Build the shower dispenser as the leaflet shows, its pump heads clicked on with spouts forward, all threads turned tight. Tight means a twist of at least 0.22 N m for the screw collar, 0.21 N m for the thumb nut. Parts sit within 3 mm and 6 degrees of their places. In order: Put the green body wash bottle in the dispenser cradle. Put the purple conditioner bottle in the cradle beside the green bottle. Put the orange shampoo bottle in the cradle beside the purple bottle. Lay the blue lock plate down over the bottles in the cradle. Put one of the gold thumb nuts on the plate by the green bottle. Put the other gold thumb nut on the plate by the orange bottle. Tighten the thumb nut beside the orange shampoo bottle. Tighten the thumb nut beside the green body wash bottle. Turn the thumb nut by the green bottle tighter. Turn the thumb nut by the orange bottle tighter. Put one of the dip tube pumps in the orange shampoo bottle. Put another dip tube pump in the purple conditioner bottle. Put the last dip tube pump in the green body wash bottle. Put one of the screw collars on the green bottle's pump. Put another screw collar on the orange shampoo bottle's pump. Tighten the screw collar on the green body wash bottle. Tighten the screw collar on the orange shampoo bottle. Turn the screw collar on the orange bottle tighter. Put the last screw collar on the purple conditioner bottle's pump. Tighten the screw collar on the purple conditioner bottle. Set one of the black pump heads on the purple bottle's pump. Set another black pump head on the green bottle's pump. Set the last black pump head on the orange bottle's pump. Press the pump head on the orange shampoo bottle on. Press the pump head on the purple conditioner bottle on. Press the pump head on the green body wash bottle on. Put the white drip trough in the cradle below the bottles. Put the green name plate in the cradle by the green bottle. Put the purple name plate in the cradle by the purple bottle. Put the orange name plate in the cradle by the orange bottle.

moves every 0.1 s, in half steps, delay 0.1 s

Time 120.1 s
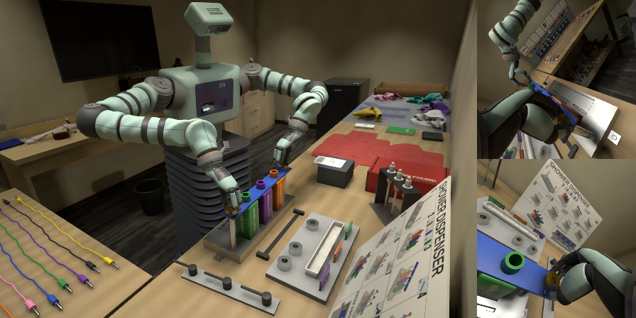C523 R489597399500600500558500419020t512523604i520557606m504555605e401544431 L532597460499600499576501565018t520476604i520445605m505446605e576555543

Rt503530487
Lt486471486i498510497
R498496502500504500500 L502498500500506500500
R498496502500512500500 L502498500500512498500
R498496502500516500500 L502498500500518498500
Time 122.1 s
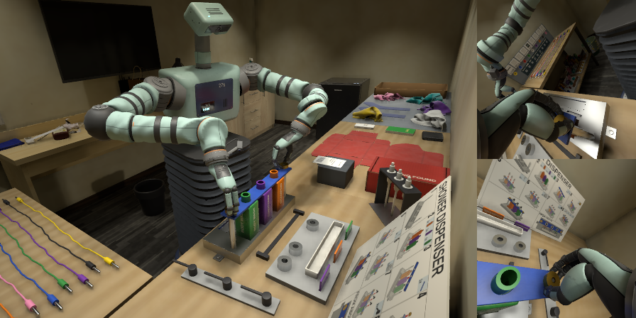C523 R489597399501600499527499404020t512524604i520557606m504556605e407545429 L531597461499600499591501541016t525473603i520446604m505444605e573556538

R498496502500518502500 Lt498502500i500498500m500497500
R498496502500518502500 Lt493511501i500490501m500491500
R498494502500516500500 Lt489516501i500486501m501492500
R498494502500512498500 Lt487516500
R498496502500506500500t506530487 Lt491508500i500496500
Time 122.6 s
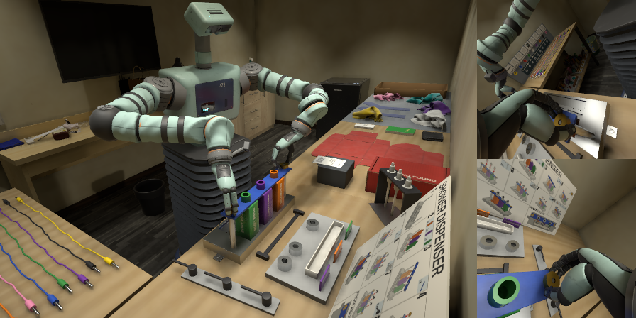C523 R489597399500600500511499401020t510523604i521556605m505556605e411545429 L532597460499600499591501542034t520483604i520437605m504436605e573556538

Lt496501500i500501500m501499500
hold
Lt501498500
R498494502500504500500
R498494502500510500500
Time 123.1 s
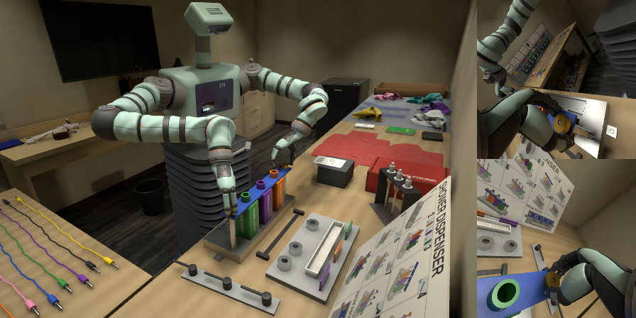C523 R489597399500600500509500400020t511523604i521556605m505556605e411545428 L532597460499600499591501542043t512489604i520433605m506434605e573556538

R498496502500516500500
R498496502500518500500
R498494502500518500500t507530487i496482493m500487495
R498494502500516500500
R498496502500516500500
